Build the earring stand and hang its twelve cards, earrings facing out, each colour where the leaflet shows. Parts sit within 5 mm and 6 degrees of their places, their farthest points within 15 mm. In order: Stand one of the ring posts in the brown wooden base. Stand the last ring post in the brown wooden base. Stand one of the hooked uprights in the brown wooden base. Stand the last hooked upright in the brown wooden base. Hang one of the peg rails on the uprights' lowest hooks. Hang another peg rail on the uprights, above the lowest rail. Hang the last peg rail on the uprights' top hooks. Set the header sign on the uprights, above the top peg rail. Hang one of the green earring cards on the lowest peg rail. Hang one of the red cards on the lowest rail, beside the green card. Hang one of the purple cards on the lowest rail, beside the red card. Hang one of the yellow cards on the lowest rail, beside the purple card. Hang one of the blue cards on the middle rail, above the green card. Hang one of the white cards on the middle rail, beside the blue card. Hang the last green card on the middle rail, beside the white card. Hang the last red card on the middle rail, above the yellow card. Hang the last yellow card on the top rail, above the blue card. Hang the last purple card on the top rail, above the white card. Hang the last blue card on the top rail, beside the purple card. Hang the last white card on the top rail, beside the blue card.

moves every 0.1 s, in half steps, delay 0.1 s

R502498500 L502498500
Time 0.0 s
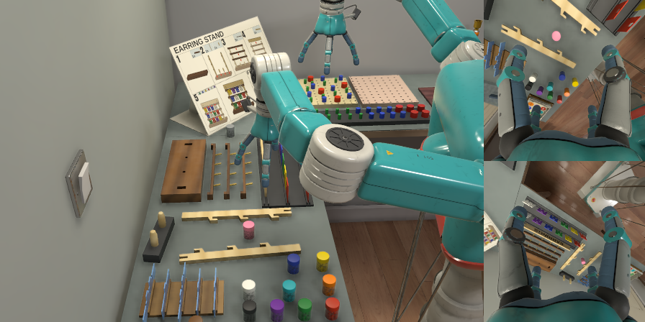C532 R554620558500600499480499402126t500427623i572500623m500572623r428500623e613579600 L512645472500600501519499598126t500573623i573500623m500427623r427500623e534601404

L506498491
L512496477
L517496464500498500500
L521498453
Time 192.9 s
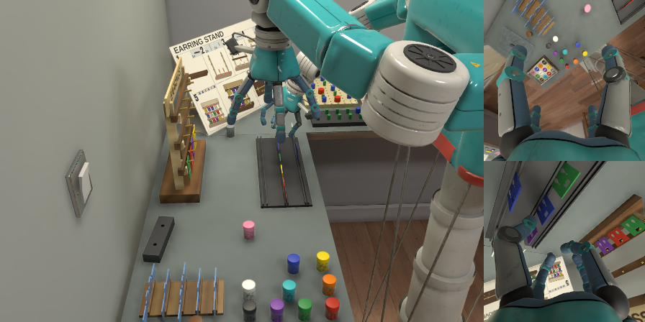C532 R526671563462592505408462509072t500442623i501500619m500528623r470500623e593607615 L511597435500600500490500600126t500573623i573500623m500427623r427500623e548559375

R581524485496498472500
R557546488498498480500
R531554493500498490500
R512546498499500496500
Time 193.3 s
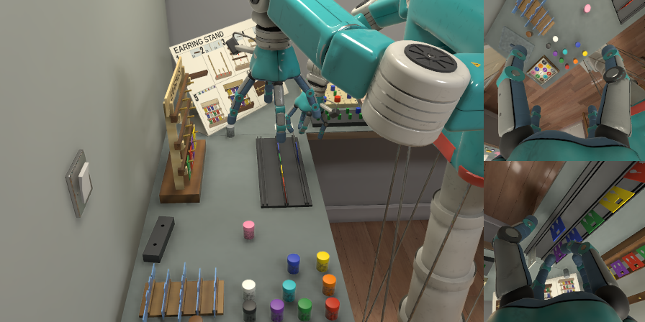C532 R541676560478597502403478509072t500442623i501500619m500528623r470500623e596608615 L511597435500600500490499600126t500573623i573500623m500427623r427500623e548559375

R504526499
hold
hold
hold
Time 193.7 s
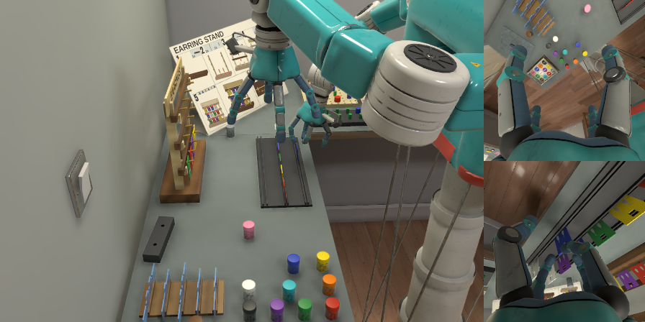C532 R543682560479598502403479509072t500442623i501500619m500528623r470500623e597611613 L511597435500600500490499600126t500573623i573500623m500427623r427500623e548559375

R496504501501500494500
R492510502501500487500
R488514501501500484500
R488514501501498484500
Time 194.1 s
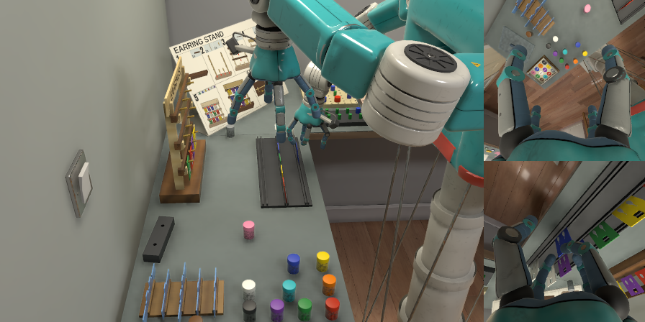C532 R542684560486599502401485508072t500442623i501500619m500528623r470500623e595612612 L511597435500600500490499600126t500573623i573500623m500427623r427500623e548559375

R492518502499498488500
R498518500
R502510500500500502500
R502504500501502506500
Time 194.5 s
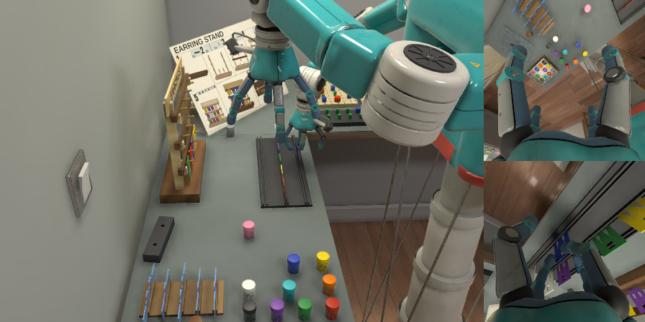C532 R540688560493600502401493508072t500442623i501500619m500528623r470500623e591614610 L511597435500600500490500600126t500573623i573500623m500427623r427500623e548559375

R502500500499502506500
R502498502499500506500
R504498501
hold
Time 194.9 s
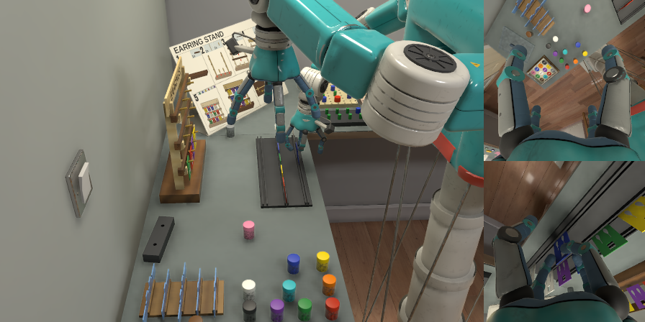C532 R540689560488599502401488508072t500442623i501500619m500528623r470500623e593615610 L511597435500600500490500600126t500573623i573500623m500427623r427500623e548559375

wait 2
Rm500494501
hold
Rm500494501
Rm500494501
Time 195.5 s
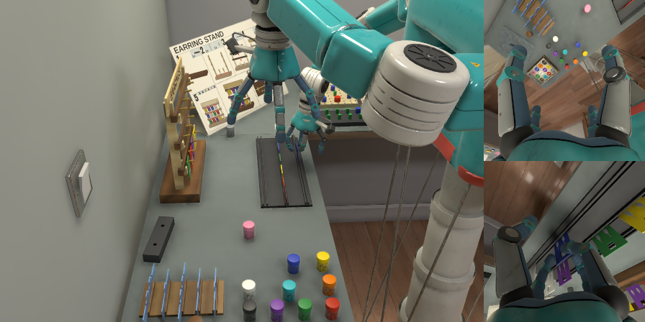C532 R541689560488599502401488508068t500442623i501500619m500524624r470500623e593615610 L511597435500600500490500600126t500573623i573500623m500427623r427500623e548559375

Rm500493500
Rm500492499
Rm500492498
Rm500494499
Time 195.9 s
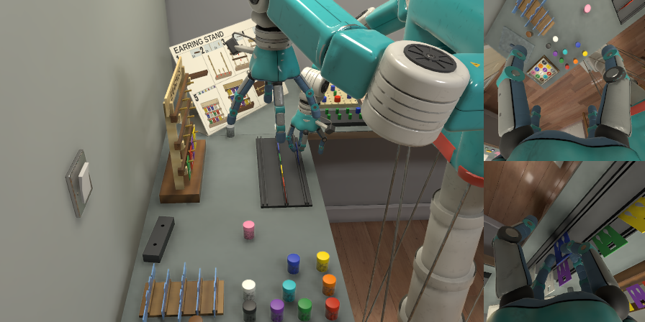C532 R541689560488599502401488508062t500442623i501500619m500518624r470500623e593615610 L511597435500600500490500600126t500573623i573500623m500427623r427500623e548559375

hold
hold
Ri499500500m500496499
Rm500495498
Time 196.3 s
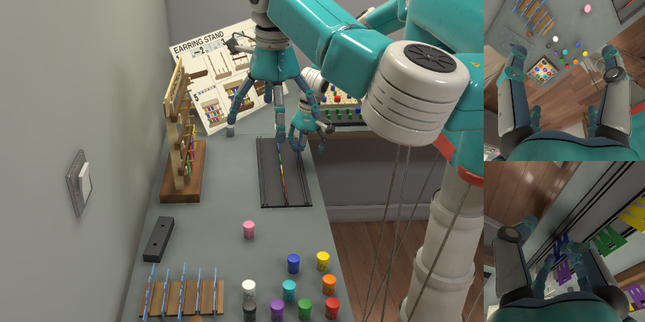C532 R541689560488599502401488508057t500442623i501500619m500513624r470500623e593615610 L511597435500600500490500600126t500573623i573500623m500427623r427500623e548559375

Rm500494497
Ri499500500m500494497
Ri499500499m500494496
hold
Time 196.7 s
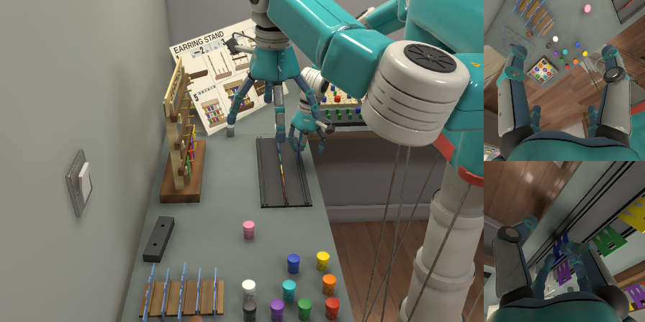C532 R541689560488599502401488508056t500442623i500500619m500512623r470500623e593615610 L511597435500600500490500600126t500573623i573500623m500427623r427500623e548559375

R500494500
R500476500
R502454500e492472512
R502428502
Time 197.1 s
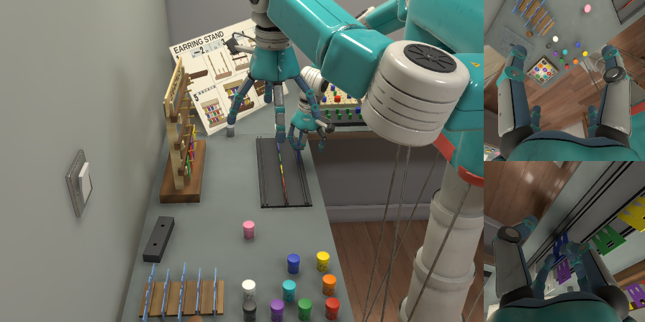C532 R540687560488599502401488508055t500442623i500500618m500512623r470500623e593614611 L511597435500600500490500600126t500573623i573500623m500427623r427500623e548559375

R498410498500500502500
R474412485500500508500
R449424472501500516500
R426446460501502522500
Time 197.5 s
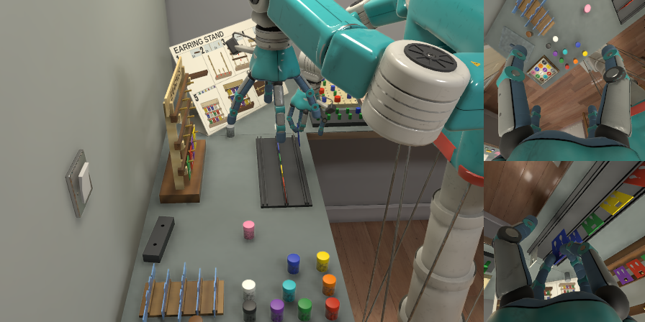C532 R538670559485599502401485508056t500442623i500500618m500512623r470500623e590606614 L511597435500600500490500600126t500573623i573500623m500427623r427500623e548559375

R412470453500502527500
R410482450500502529500
R408482450500500529500
R408482450500500529500
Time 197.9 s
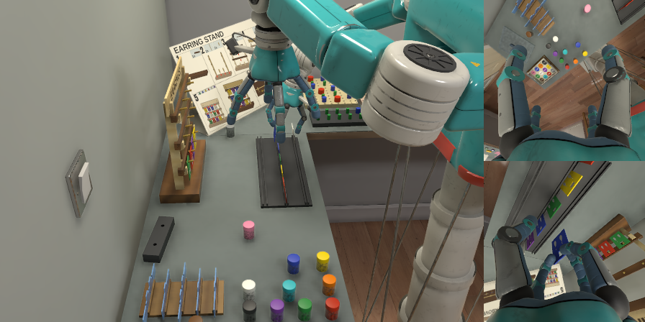C532 R520663550468595502406468509056t500442623i500500618m500512623r470500623e579611607 L511597435500600500490500600126t500573623i573500623m500427623r427500623e548559375

R408482450500502529500
R410482450500502529500e450520449
R408482452500500529500e451514451
R409486458500500527500e457512450
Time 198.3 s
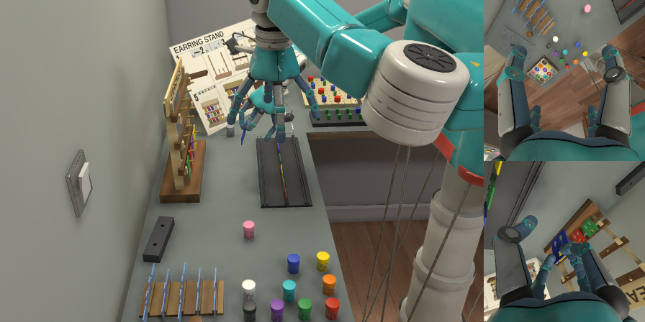C532 R499659539449586503415449510056t500442623i500500618m500512623r470500623e568617596 L511597435500600500490500600126t500573623i573500623m500427623r427500623e548559375

R413490465501502522500e461510451
R417496475499502516500e464504455
R423502486500500510500
R438506495
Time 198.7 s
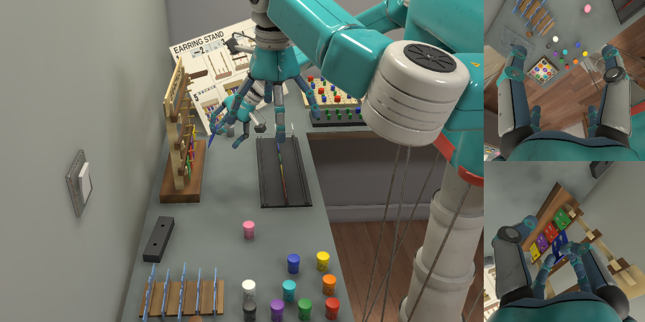C532 R479658531436577504424436511056t500442623i500500618m500512623r470500623e559619585 L511597435500600500490499600126t500573623i573500623m500427623r427500623e548559375

R453506500
R476502501
hold
hold
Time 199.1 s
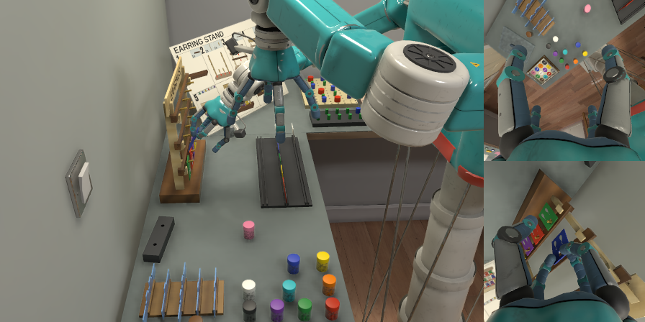C532 R469660531435576504425435510056t500442623i500500618m500512623r470500623e554618580 L511597435500600500490500600126t500573623i573500623m500427623r427500623e548559375

hold
hold
hold
R496498501500502502500
R492500500501502504500
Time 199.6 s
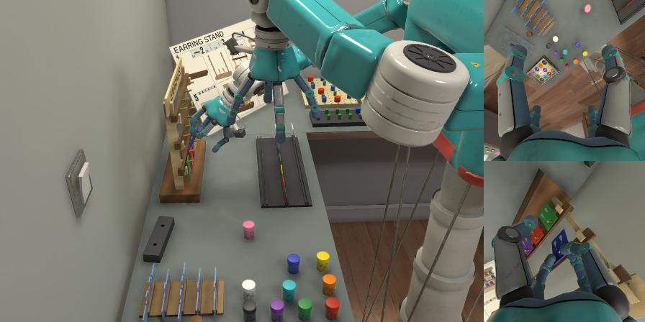C532 R469660531435576504425435510056t500442623i500500618m500512623r470500623e554618580 L511597435500600501490500600126t500573623i573500623m500427623r427500623e548559375

R487500499
R487500499
R488498501
R490498502
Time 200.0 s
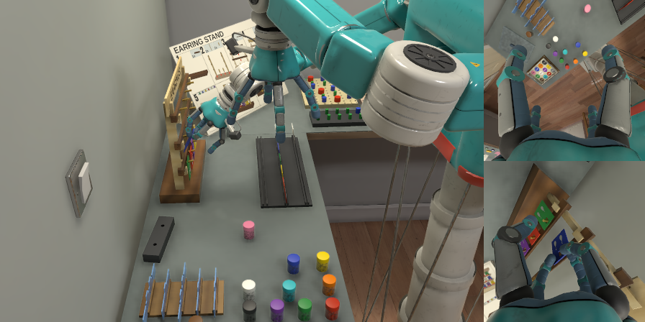C532 R466661531434575505426434511056t500442623i500500618m500512623r470500623e553618578 L511597435500600501490499600126t500573623i573500623m500427623r427500623e548559375

R494498501
hold
hold
hold
Ri502500501m500506499
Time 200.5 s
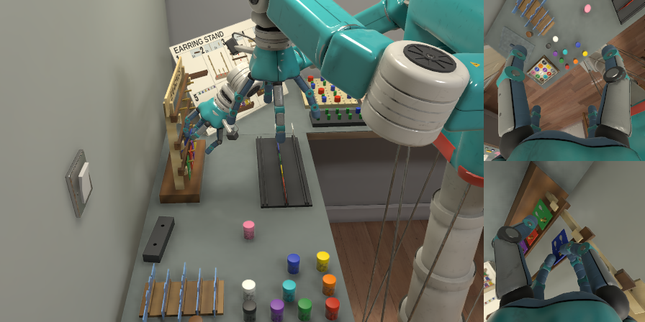C532 R464661531434575505426434511056t500442623i500500618m500512623r470500623e553618577 L511597435500600500490500600126t500573623i573500623m500427623r427500623e548559375

Ri503500502
Ri504500503m500506500
Ri502500502m500506499
Ri499500500m500508500
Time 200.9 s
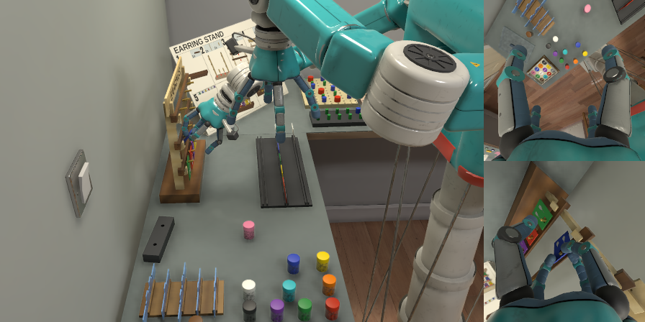C532 R464661531434575505426434511061t500442623i503500620m500517622r470500623e553618577 L511597435500600500490500600126t500573623i573500623m500427623r427500623e548559375

Ri498500499m500509501
Rm500509502
Ri499500499
hold
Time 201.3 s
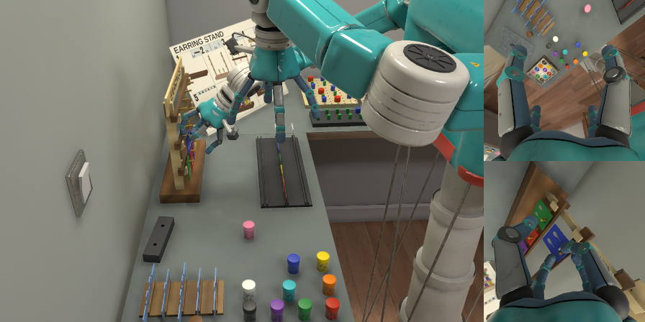C532 R464661531434575505426434511071t500442623i501500619m500527623r470500623e553618577 L511597435500600500490500600126t500573623i573500623m500427623r427500623e548559375

hold
hold
R500498500501502506500
R498498498502504510500
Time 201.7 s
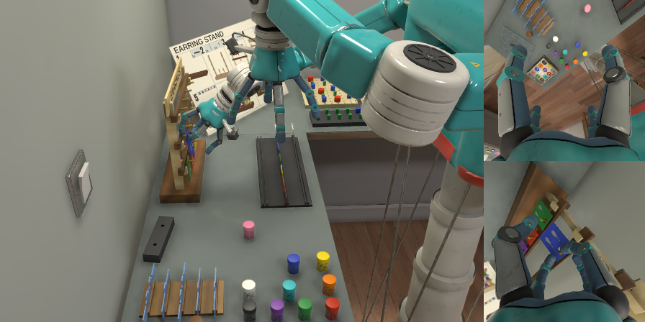C532 R464661531433574505426433511072t500442623i501500619m500528623r470500623e553618577 L511597435500600500490500600126t500573623i573500623m500427623r427500623e548559375

R497498497504504511500
R498498498504504511500
R498500500504504511500
R498500500504504511500
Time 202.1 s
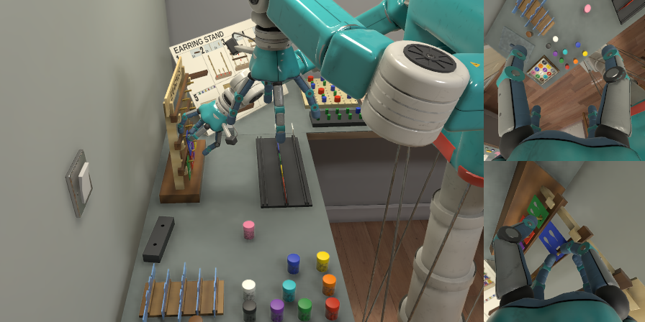C532 R463661531428569509432427511072t500442623i501500619m500528623r470500623e553620576 L511597435500600501490499600126t500573623i573500623m500427623r427500623e548559375

R498500498504506509500
R498498498504504509500
hold
R500498502
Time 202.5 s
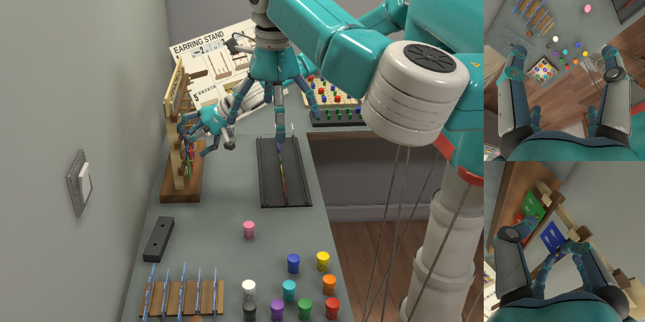C532 R462661530423563513438422510072t500442623i501500619m500528623r470500623e554622574 L511597435500600501490499600126t500573623i573500623m500427623r427500623e548559375

hold
hold
hold
hold
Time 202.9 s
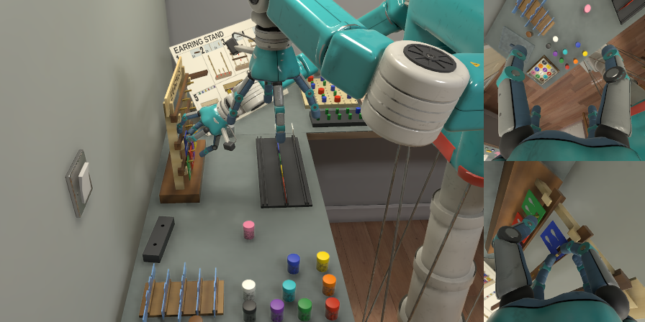C532 R462661531423563513438422510072t500442623i501500619m500528623r470500623e554622574 L511597435500600501490499600126t500573623i573500623m500427623r427500623e548559375

hold
hold
hold
hold
